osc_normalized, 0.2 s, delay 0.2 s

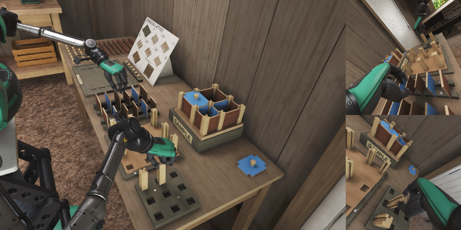R 430 -205 121, 4 -4 -100, 100 1 4, 3, tips 15 34 123, 16 60 124, 7 44 64, -10 41 57, -21 41 52. L 446 244 139, 16 -31 -94, -46 82 -35, 18, tips 15 -30 124, 24 -63 125, 6 -64 125, -10 -40 66, -21 -39 60. Base. Camera 190 -638 703, 42 67 -61, 87 -48 6

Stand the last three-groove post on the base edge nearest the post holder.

[-0.002, 0.244, 0.007, -0.045, -0.045, 0.000, 1.00, 0.000, 0.000, 0.000, 0.000, 0.000, 0.000, 0.000, 0.000, 0.000, 0.002, 0.011, -0.005, -0.003, 0.008, -0.007, 0.000, 0.000, 0.000, 0.000, 0.000, 0.000, 0.61, 0.000, 0.000, 0.000, 0.000, 0.000, 0.000, 0.000, 0.000, 0.000, 0.000, 0.000, 0.000, 0.000, 0.000, 0.000, 0.000, 0.000, 0.000]
